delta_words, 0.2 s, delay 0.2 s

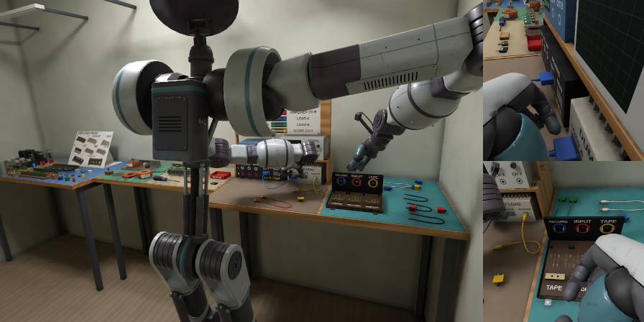R 406 344 1099, -58 81 7, 51 29 81, 10, tips 24 37 134, 26 79 135, 9 54 92. L 253 500 1552, 21 85 49, 92 0 -39, 25, tips 23 -26 133, 25 -89 135, 9 -55 85. Base. Camera 1383, -1 24 97, 100 6 0

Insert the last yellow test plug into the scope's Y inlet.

R left 28 down 26 away 87 tipaway 4 ccw 9 tipright 4 open 1t501499500i500500500m500500500 L left 33 up 47 near 46 tipnear 2 cw 11 tipright 2 close 4t501497500i500501500m500501507 B500500500
